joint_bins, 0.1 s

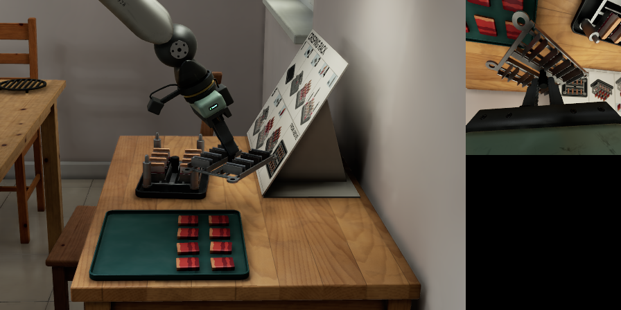R joints 20 38 23 100 -18 18 -4, 674 4 136, 46 12 -88, -26 97 0, 17. Torso joints 581. Base. Camera 600 -1338 564, 6 95 -31, 100 -5 2

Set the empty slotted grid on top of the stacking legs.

127 123 132 137 128 125 127 0 128 128 128 128
